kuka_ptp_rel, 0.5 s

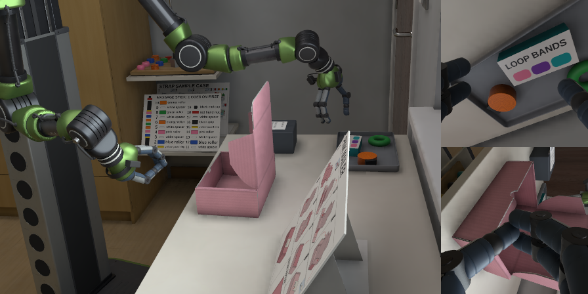R joints 17 -17 117 27 -97 -92, 387 -130 865, 23 89 -40, 3 41 91, 0, tips 0 -5 144, 12 4 146, -12 4 146. L joints 15 28 70 -25 -64 -123, 686 411 843, 19 -9 -98, 44 90 0, 77, tips 0 48 145, 12 -46 146, -12 -46 146. Torso joints 627. Base. Camera 1127 -1167 1390, -44 82 -36, 89 45 -8

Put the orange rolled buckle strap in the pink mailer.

R: PTP_REL {A1 0.46, A2 -0.09, A3 0.02, A4 0.14, A5 -0.10, A6 -0.43}
R: SET_index({index_x 0.0, index_y -1.2, index_z -0.2})
L: PTP_REL {A1 -0.15, A2 -0.27, A3 0.66, A4 -0.11, A5 -0.33, A6 0.00}
L: GRIP(77.2)
SET_base({forward 28.0, left 103.2, turn_left -13.07})
